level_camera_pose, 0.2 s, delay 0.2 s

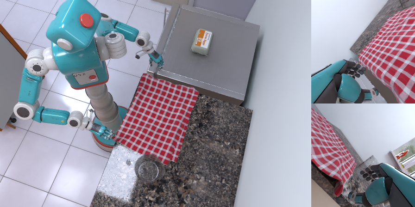R -191 1132 283, 45 88 -17, 83 -48 -30, 38, tips 10 7 82, 14 55 83, 3 55 83, -8 55 80, -18 56 72. L 28 1112 625, 0 98 -19, -86 9 50, 38, tips 10 -7 82, 14 -55 83, 3 -55 83, -8 -55 80, -18 -56 72. Camera 2122, 2 93 36, 100 -3 0
R452783321545588483583452470038t500500500i500500500m500500500r500500500l500500500 L507778406500598481414509550038t500500500i500500500m500500500r500500500l500500500

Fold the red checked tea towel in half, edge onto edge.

R452783321544588484583453470038i500501500m499500500 L508777406500598481414510550038t500501500
